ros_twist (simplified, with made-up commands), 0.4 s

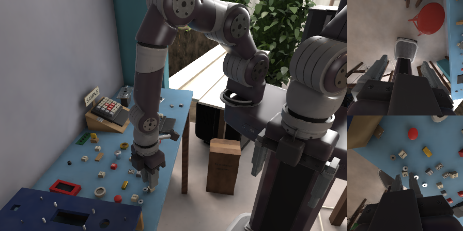R 379 -280 43, -1 0 -100, -5 -100 0, 23. L 332 56 250, 0 0 -100, 0 -100 0, 94. Base. Camera 690 123 585, -61 -59 -53, -69 72 -1

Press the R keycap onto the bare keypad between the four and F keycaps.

right_twist: {linear: {x: 0.001, y: 0.000, z: -0.009}, angular: {x: 0.00, y: 0.01, z: 0.00}}
right_gripper: {position: 0.023}
left_twist: {linear: {x: 0.000, y: -0.001, z: 0.000}, angular: {x: 0.00, y: 0.00, z: 0.00}}
left_gripper: {position: 0.094}
cmd_vel: {linear: {x: 0.000, y: 0.000}, angular: {z: 0.000}}
